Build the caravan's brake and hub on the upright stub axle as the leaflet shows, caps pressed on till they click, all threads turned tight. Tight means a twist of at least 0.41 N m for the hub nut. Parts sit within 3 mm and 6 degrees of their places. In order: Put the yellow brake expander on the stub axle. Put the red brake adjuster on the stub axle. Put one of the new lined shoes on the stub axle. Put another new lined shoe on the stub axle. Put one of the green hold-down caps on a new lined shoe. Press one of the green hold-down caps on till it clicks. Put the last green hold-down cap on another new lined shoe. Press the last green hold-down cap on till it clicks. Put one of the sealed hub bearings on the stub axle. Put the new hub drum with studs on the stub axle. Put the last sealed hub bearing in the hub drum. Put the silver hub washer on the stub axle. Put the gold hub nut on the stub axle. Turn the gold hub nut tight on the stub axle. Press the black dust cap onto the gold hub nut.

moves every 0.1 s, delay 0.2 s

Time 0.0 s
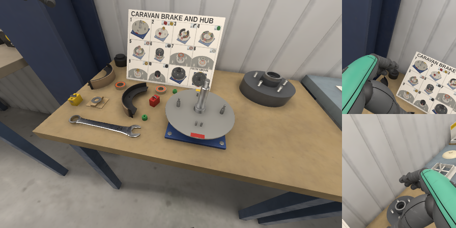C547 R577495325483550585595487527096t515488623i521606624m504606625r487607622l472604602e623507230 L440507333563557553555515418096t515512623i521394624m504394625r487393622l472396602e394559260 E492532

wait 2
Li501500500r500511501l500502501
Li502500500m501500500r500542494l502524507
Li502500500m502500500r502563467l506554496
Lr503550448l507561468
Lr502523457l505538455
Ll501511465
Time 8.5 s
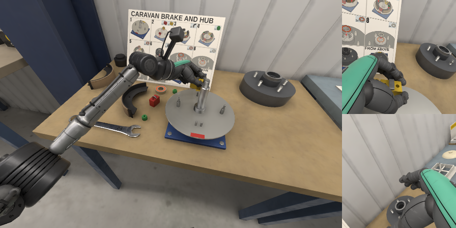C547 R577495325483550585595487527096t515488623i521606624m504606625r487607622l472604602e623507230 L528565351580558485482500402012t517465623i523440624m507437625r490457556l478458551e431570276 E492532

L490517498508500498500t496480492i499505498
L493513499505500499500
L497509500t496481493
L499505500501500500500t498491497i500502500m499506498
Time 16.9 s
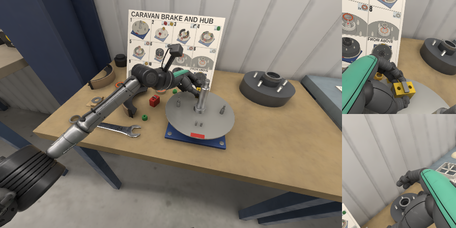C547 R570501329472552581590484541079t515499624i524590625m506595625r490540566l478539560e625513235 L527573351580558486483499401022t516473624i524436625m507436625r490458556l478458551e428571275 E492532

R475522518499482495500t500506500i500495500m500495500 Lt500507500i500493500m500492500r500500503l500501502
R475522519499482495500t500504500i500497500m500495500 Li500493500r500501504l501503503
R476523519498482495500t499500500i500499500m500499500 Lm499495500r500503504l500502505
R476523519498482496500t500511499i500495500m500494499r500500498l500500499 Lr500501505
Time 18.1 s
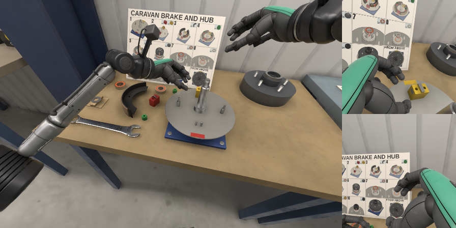C547 R537530351437569535527477593050t515515624i524579625m506579625r490540566l478539560e617547265 L507564350578561487484500401038t515480624i524427625m506427625r490460566l479461559e413568270 E492532

R475524511498483496500 L446492488e467496478
R475523509498482496500 L445492488500501502500
R475522508498482495500 L445491488500501503500
R476522506499482495500 L446491488500500503500
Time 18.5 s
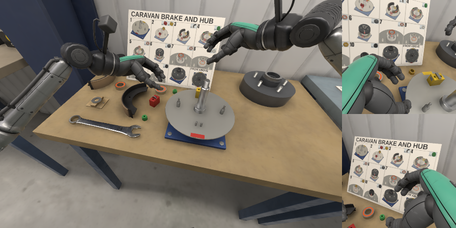C547 R526541356435574516500479598050t515514624i524579625m506579625r490540566l478539560e610554273 L484560345576564488484500401038t515480624i524427625m506427625r490460566l478461560e399566261 E492532

R475522505499482495500 L446491488500500503500
R475523505498482495500 L446491488501500503500
R475523505498482495500 L450492489501500503500
R475523504498482495500 L458494490500500503500
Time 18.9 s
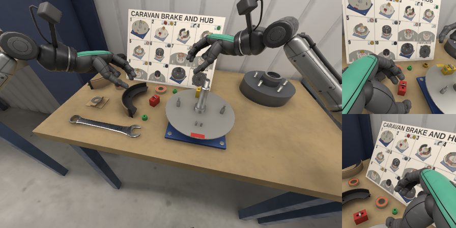C547 R517549358438579500476481595050t515514624i524579625m506579625r490540566l478539560e603557279 L464557340573567489485500401038t515480624i524427625m506427625r490460566l478461560e391563253 E492532

R475522504498482495500 L472495494500500503500
R475522504498482496500
R474523505498482496500 L498499500
R474524505498482495500
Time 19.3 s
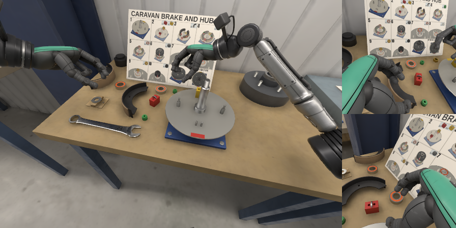C547 R507559359447583481450487586050t515514624i524579625m506579625r490540566l478539560e592560288 L446555336570571490485500401038t515480624i524427625m506427625r490460566l478461560e384560246 E492532

R474523504499482495500
R474523504499482495500 L500500499
R476521503498484495500
R480517502499487496500
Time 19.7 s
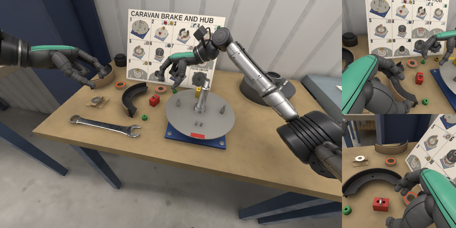C547 R496569361460585466428494569050t515514624i524579625m506579625r490540566l478539560e577559295 L445554336570571489485500401038t515480624i524427625m506427625r490460566l478461560e384560245 E492532

R487512502500491498500
R494505501500496499500
hold
hold
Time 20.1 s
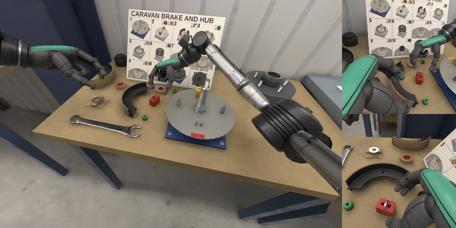C547 R488577362473586458416500554050t515514624i524579625m506579625r490540566l478539560e563555300 L446554336570571489485500401038t515480624i524427625m506427625r490460566l478461560e384560245 E492532

hold
R497509495t500505500i500495500m500496500
R493518490500501500500
R493521489500502500500t500505500i500495500m500496500
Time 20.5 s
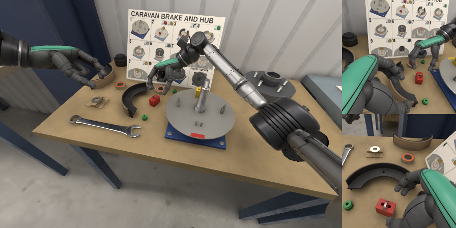C547 R488577362473587458415500553050t515514624i524579625m506579625r490540566l478539560e562555300 L445554336570571489485500401038t515480624i524427625m506427625r490460566l478461560e384560245 E492532

R495517491t500504500i500496500m500496500
R497510495t500504500i500497500m500496500
Rt500501500m500499500
Rt501510498i500494499m500496499r500500498l501500498
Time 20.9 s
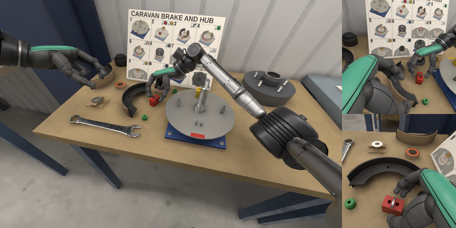C547 R485585358473587458416500555038t515520624i524572625m506574625r490540566l478539560e564561298 L445554336570571489485500401038t515480624i524427625m506427625r490460566l478461560e384560245 E492532

Rt500503500i500497500m500496500r500501500l501500500
Rt500503500i500495500r500500501
Rt499501501i500496500m500497501r500500501l500500501
Ri500495500m500496500
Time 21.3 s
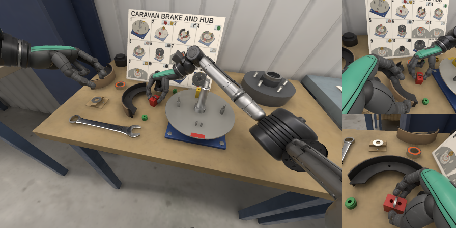C547 R485586358473587458416500555027t516527623i524568625m506570624r490540565l479539559e564561298 L446554336570571489485500401038t515480624i524427625m506427625r490460566l478461560e384560245 E492532

Rt500503500i500496500m500496500
Rt500504500i500501500m500495500
Rt500499500m500496500
Rt500502500i500498500m501500500
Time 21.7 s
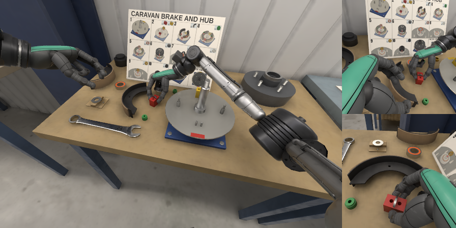C547 R485586358473587458416500555023t515527624i524564626m506565625r490540566l479539560e564561298 L446554336570571489485500401038t515480624i524427625m506427625r490460566l478461560e384560245 E492532

Rt501512497i499493499m500496498r500500498l500500498
Rt502522493i498488497m500492496r500500497
Rt502526490i498487495m499489495r500500497l501500497
Rt503525491r500500497
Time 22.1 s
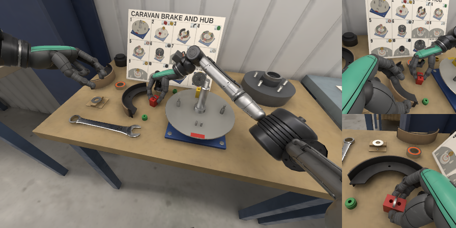C547 R485586358473587458416500555020t515528624i524563626m506564625r490540565l479539559e564561298 L445554336570571489485500401038t515480624i524427625m506427625r490460566l478461560e384560245 E492532

Ri498486495m499488495r500500497l501501497
Rr500500497
Rr500500497l500500498
R500498500t503525491r500500497l500500498
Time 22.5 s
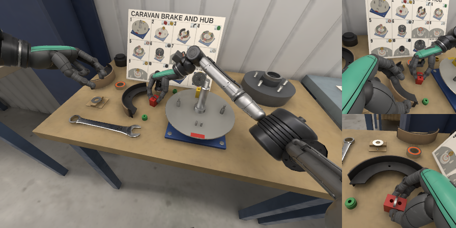C547 R485586358473587458416500555019t515530624i523563625m506563625r490540562l479540556e564561298 L445554336570571489485500401038t515480624i524427625m506427625r490460566l478461560e384560245 E492532

R500490500
R500481500r500501498l500501498
R500478500
R500480499
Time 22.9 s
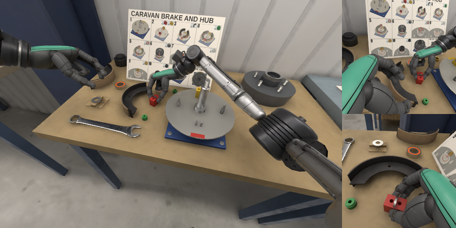C547 R485584358473587458416500555019t515530624i523563625m506563625r490540559l479540553e564561298 L445554336570571489485500401038t515480624i524427625m506427625r490460566l478461560e384560245 E492532

R500488499r499501499l500501499
hold
hold
R500498500r500501499l500500499 L500499500
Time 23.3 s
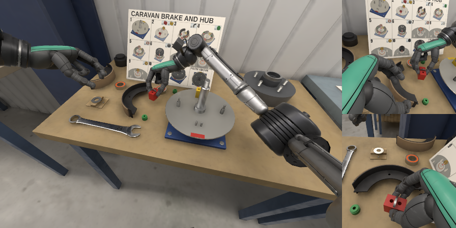C547 R485577358473587458416500555019t515530624i523563625m506563625r490541557l478541552e564558299 L445554336570571489485500401038t515480624i524427625m506427625r490460566l478461560e384560245 E492532

R500492500e496495498 L500493499501500500500e502496499
R500483499501500500500e491489495 L500484498e505490499
R500474498e487481492 L500475497e509484500
R501472497e485476492 L501472498e510481501
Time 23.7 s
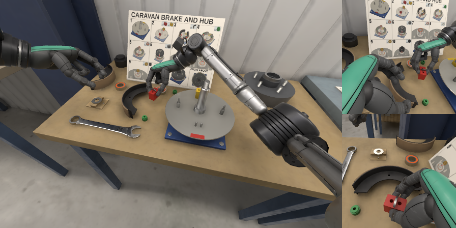C547 R485576359473587458416500555019t515530624i523563625m506563625r490542556l478542551e563559299 L445554336570571490485501401038t515480624i524427625m506427625r490460566l478461560e384561246 E492532

R501474499e486474492 L501473499e510479501
R500479500e487474493 L500478500500500500500e509480500
R499481500e488474493 L500480501e508481499
R500482500e488474493 L500481501e508481499
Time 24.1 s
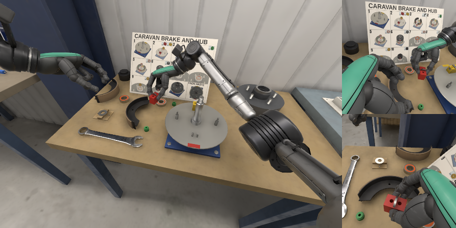C543 R484577365473587459416499555019t515530624i523563625m506563625r490542556l478542551e555560302 L444555342570571490485501401038t515480624i524427625m506427625r490460566l478461560e388564252 E492532

R500483499500500500500e488474493 L500483500e509482499
R500489499e487475493 L500489500499500500500e509484497
R500497500499500500500e489486495 Le507493499
L500501501
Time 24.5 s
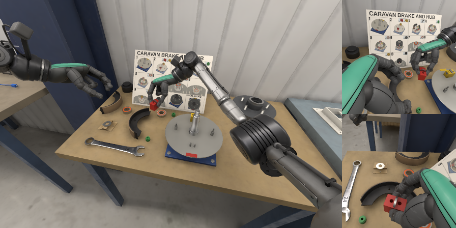C541 R483580369473587459416499554019t515530624i523563625m506563625r490542556l478542551e551562304 L443558347570571490485501401038t515480624i524427625m506427625r490460566l478461560e390568256 E492532

hold
hold
hold
L500498498
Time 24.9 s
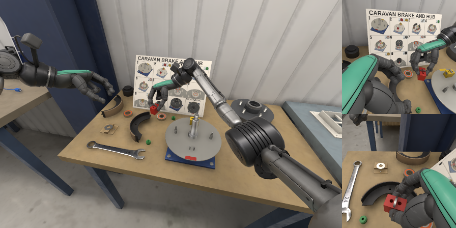C540 R483584370473587458416500554019t515530624i523563625m506563625r490542556l478542551e548561303 L443561348570571489485500401038t515480624i524427625m506427625r490460566l478461560e392569257 E492532

B501503494
B503508484
B507515471
B510522459
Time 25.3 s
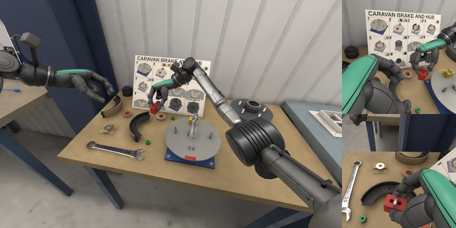C540 R482583370473587458416500554019t515530624i523563625m506563625r490542556l478542551e547561304 L443560348570571490485501401038t515480624i524427625m506427625r490460566l478461560e391569257 E492532

B512527448
B514532438
B516535431
B518537426
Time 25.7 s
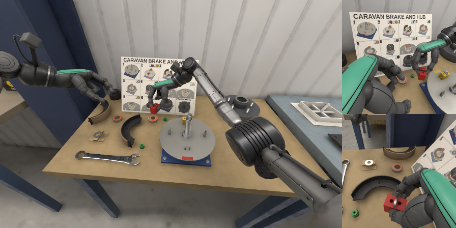C540 R483583370473587458416500555019t515530624i523563625m506563625r490542556l478542551e548561304 L443561348570571490485500401038t515480624i524427625m506427625r490460566l478461560e393569254 E492532

B519539423
B520540422
B519539423
B518537427
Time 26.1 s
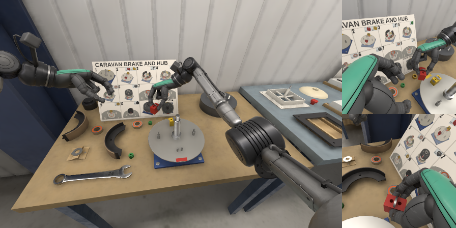C540 R483583370473587458416500555019t515530624i523563625m506563625r490542556l478542551e548561305 L443561348570571490485500401038t515480624i524427625m506427625r490460566l478461560e393569253 E492532

B516534432
B514530439
B512526449
B509520460
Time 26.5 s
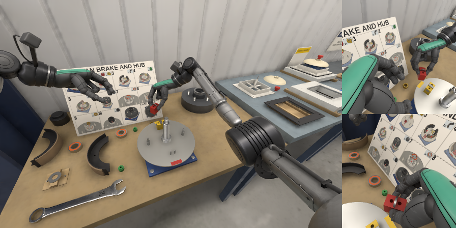C540 R483583370473587458416500555019t515530624i523563625m506563625r490542556l478542551e548561304 L443561348570571490485500401038t515480624i524427625m506427625r490460566l478461560e393569254 E492532

B506514472
B503508485
hold
hold
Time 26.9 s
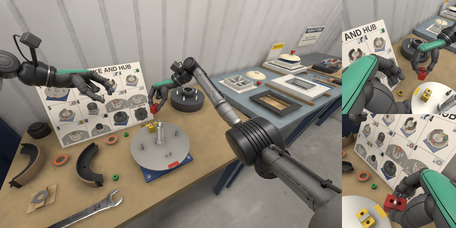C540 R483583370473587458416500554019t515530624i523563625m506563625r490542556l478542551e548561303 L443561348570571490485500401038t515480624i524427625m506427625r490460566l478461560e393569256 E492532

L501499499
hold
hold
Li500499500
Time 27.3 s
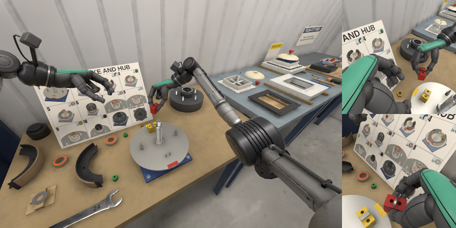C540 R483583370473587458416500554019t515530624i523563625m506563625r490542556l478542551e548561304 L443561348570571490485500401038t515480624i524427625m506427625r490460566l478461560e392569257 E492532

Lt499503501i500495502m500498501r500501501
Lt499513502i499485502m500490502r500503512l501501504
Lt500524500i498475500m499478501r498492538l501500525
Lt500527498i497475498m498472500r496458553l497476546
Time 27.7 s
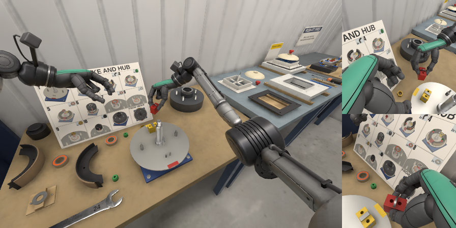C540 R483583370473587458416500554019t515530624i523563625m506563625r490542556l478542551e548561304 L443561348570571490485500401048t515485626i524420627m506423626r490461569l479461561e392569257 E492532

Lt500519497i498484497m498478498r496432540l492442539
Li499493498l492438516
Lr502476500l496463498
Li500497499r501491498l500487495
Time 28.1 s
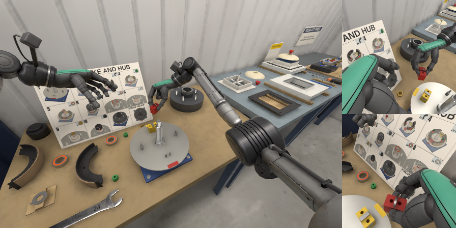C540 R483583370473587458416500554019t515530624i523563625m506563625r490542556l478542551e548561304 L443561348570571490485500401096t515511623i521397625m504395625r486402624l472411609e392569257 E492532

Lr501496499l501494497
R504499495500501500500 L496502496501502502500t500492501i500505501m500505500r500502499l501503502
R515498483500504500500 L485508488502506506500t500486501i500511501m500511500r500511500l500510504
R525498472500506500500 L476514480503510510500t500485501i500512501m500513500r500512500l500510505
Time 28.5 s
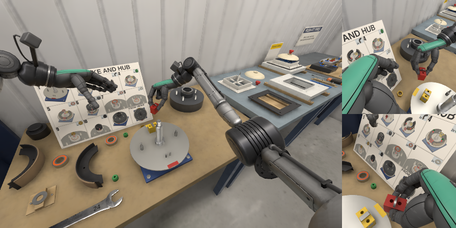C540 R483583370473587458416500555019t515530624i523563625m506563625r490542556l478542551e548561304 L443561348570571490485501401096t515511623i521394624m504394625r487394622l472398604e392569257 E492532

R531498464500508500500 L470518476503513512500t500488500i500511500m500512500r500512500l500510502
R532498461500508500500 L468520474504514513500t500488500i500511500m500512500r500512500l500511501
R532498461499508500500 L467520474504514513500t500487500i500511500m500512500r500512500l500512500
R530498460499509500500 L467520475503514513500t500488500i500511500m500512500r500512500l500511500
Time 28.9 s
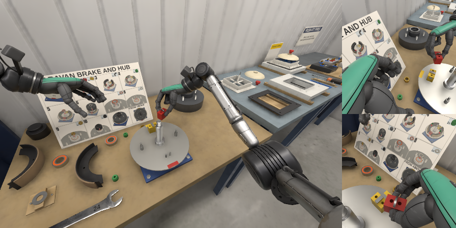C540 R493583358469587462422499562019t515530624i523563625m506563625r490542556l478542551e561575296 L432568339557581483470501405069t515494624i521410626m504409625r488409622l473413609e388568252 E492532

R527499458499510500500 L467520477503514513500t500490500i500511500m500512500r500512500l500504500
R520500457499511500500 L467520480504514513500t500492500i500511500m500511500r500510500l500505500
R506500457499514500500 L466521484504515513500t501496500i500503500m500501500r500505500l500501500
R493502459499515499500 L465521489503515514500t500501500i500502500m500501500
